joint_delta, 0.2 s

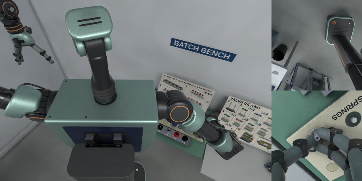R joints -26 51 76 58 -56 -41, 248 -571 832, 0 0 -100, 89 46 0, 0, tips 0 -9 145, 12 9 147, -12 5 145. L joints 18 131 117 -46 90 -70, 338 391 1446, 0 0 -100, 0 -100 0, 126, tips 0 75 145, 12 -74 147, -12 -74 147. Torso joints 902. Base. Camera -235 -92 1882, 66 0 -75, 0 -100 1

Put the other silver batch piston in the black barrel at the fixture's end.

R487514518509501514500t500504498i500494497m500500500 B500500500
